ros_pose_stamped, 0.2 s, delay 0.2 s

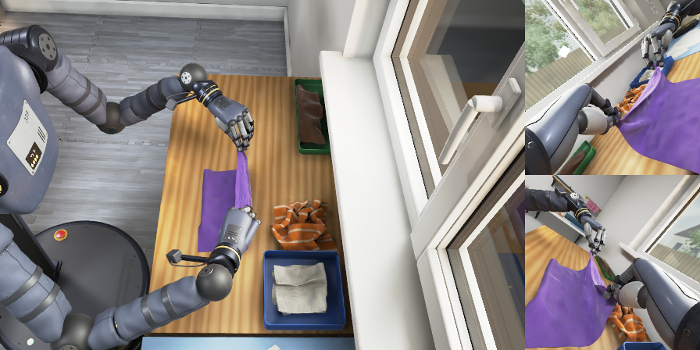R 576 -80 861, 18 59 -79, 23 75 62, 0, tips 10 52 122, 21 42 123, 0 56 127, -11 43 119, -27 49 110. L 572 143 872, 42 -41 -81, -58 57 -58, 0, tips 13 -46 123, 22 -51 126, 9 -54 128, -11 -43 120, -28 -49 109. Base. Camera 577 -668 1846, 4 59 -80, 100 0 5
right_pose: {position: {x: 0.5756, y: -0.0804, z: 0.8608}, orientation: {x: 0.142, y: 0.934, z: 0.323, w: 0.049}}
right_gripper: {position: 0.0000}
right_thumb: {thumb_x: 0.0104, thumb_y: 0.0519, thumb_z: 0.1220}
right_index: {index_x: 0.0207, index_y: 0.0421, index_z: 0.1225}
right_middle: {middle_x: -0.0001, middle_y: 0.0557, middle_z: 0.1271}
right_ring: {ring_x: -0.0114, ring_y: 0.0432, ring_z: 0.1192}
right_little: {little_x: -0.0273, little_y: 0.0489, little_z: 0.1095}
left_pose: {position: {x: 0.5721, y: 0.1426, z: 0.8725}, orientation: {x: -0.366, y: 0.879, z: -0.281, w: 0.120}}
left_gripper: {position: 0.0000}
left_thumb: {thumb_x: 0.0131, thumb_y: -0.0464, thumb_z: 0.1234}
left_index: {index_x: 0.0222, index_y: -0.0508, index_z: 0.1258}
left_middle: {middle_x: 0.0087, middle_y: -0.0537, middle_z: 0.1279}
left_ring: {ring_x: -0.0112, ring_y: -0.0432, ring_z: 0.1197}
left_little: {little_x: -0.0277, little_y: -0.0488, little_z: 0.1094}
base: {forward: 0.0000, left: 0.0000, turn_left: 0.000}

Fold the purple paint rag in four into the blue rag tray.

right_pose: {position: {x: 0.5779, y: -0.0807, z: 0.8625}, orientation: {x: 0.143, y: 0.935, z: 0.321, w: 0.050}}
right_thumb: {thumb_x: 0.0200, thumb_y: 0.0826, thumb_z: 0.1032}
right_index: {index_x: 0.0182, index_y: 0.0262, index_z: 0.1138}
right_middle: {middle_x: 0.0046, middle_y: 0.0402, middle_z: 0.1193}
right_ring: {ring_x: -0.0117, ring_y: 0.0427, ring_z: 0.1189}
right_little: {little_x: -0.0271, little_y: 0.0497, little_z: 0.1095}
left_pose: {position: {x: 0.5754, y: 0.1422, z: 0.8749}, orientation: {x: -0.367, y: 0.879, z: -0.280, w: 0.121}}
left_thumb: {thumb_x: 0.0204, thumb_y: -0.0814, thumb_z: 0.1024}
left_index: {index_x: 0.0185, index_y: -0.0268, index_z: 0.1139}
left_middle: {middle_x: 0.0047, middle_y: -0.0382, middle_z: 0.1192}
left_little: {little_x: -0.0277, little_y: -0.0487, little_z: 0.1094}
base: {forward: 0.0001, left: 0.0000, turn_left: 0.001}
